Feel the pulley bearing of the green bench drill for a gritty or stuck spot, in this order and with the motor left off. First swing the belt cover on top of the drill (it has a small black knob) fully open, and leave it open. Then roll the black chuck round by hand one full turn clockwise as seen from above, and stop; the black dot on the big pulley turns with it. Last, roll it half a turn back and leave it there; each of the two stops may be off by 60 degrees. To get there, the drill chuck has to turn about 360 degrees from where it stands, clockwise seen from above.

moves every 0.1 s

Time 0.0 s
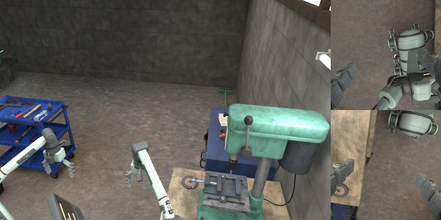C530 R472723452500600500402500520116e506702385 L367723474500600500598500480116e309702426

hold
R500498500 L500498500
R500493500e500493500 L500493500e500493500
R500487500e501486500 L500487500e499486500
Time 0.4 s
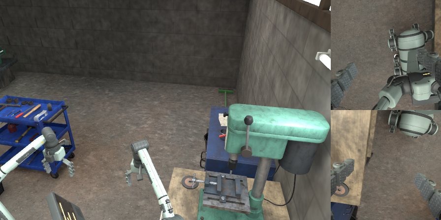C530 R472720453500600500402500520116e505700385 L367720474500600500598500480116e310700426

R500481500e500480500 L500481500e500480500
R500476500e498478501 L500476500e502478500
R500474500e498478501 L500474500e502478500
R500476500e499479501 L500476499e501479500
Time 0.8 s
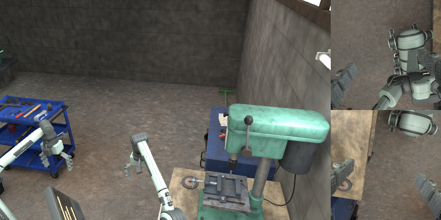C530 R472710452500600500402500520116e505691386 L367710474500600500598500480116e310691426

R500479500e500479500 L500479500e500479500
R500480500e500479499 L500480500e500479500
R500480500e500479499 L500480500e500480500
R500480500e500480500 L500480500e500480500
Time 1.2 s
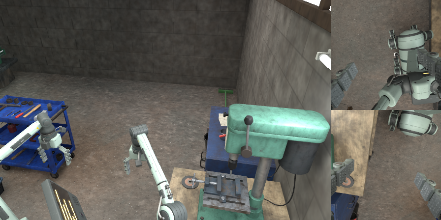C530 R472701453500600500402500520116e505682386 L367701474500600500598500480116e310682426

R500481500e501480500 L500481500e500480500
R500481500e501480500 L500481500e500480500
R500480500e500480500 L500480500e500480500
R500479500e500480500 L500479500e500480500
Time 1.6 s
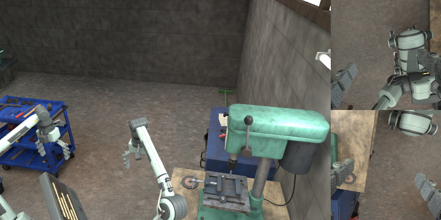C530 R472692452500600500402500520116e505673386 L367692474500600500598500480116e310673426

R500481500e501480500 L500481500e499480500
R500486500e503481499 L500486500e497481500
R500493500e503488499 L500493500e497488500
hold
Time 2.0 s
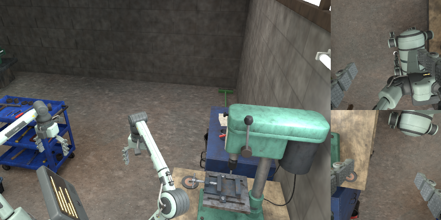C530 R472687452500600500402500520116e506665385 L367687474500600500598500480116e309665426

hold
hold
L500499500
hold
R503495501502503500490
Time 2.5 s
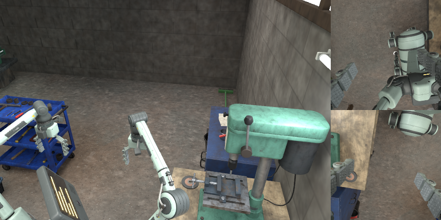C530 R472687453500600500402500521116e506666385 L367687474500600500598500480116e309666426

R509488504507507500500
R516479506513512500480
R524470508518518500500
R529463509521522501474
